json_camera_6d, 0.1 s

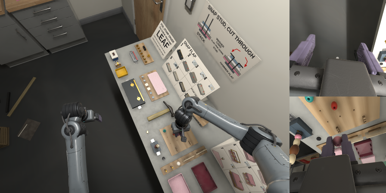R 208 232 869, 6 63 78, 98 -16 6, 19. L -300 136 783, 0 36 93, 99 -16 6, 94. Base. Camera 1043, 0 -36 -93
{"right": {"position": [0.208, 0.232, 0.869], "rotation": [-0.162, -0.760, 0.629, 0.985, -0.164, 0.056], "gripper": 0.019}, "left": {"position": [-0.300, 0.136, 0.783], "rotation": [-0.168, -0.919, 0.357, 0.986, -0.156, 0.061], "gripper": 0.094}, "base": [0.000, 0.000, 0.000]}

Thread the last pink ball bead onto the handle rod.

{"right": {"position": [0.172, 0.233, 0.834], "rotation": [-0.031, -0.761, 0.648, 0.999, -0.034, 0.007], "gripper": 0.000}, "left": {"position": [-0.300, 0.137, 0.783], "rotation": [-0.168, -0.919, 0.357, 0.986, -0.156, 0.061], "gripper": 0.094}, "base": [0.000, 0.000, 0.000]}
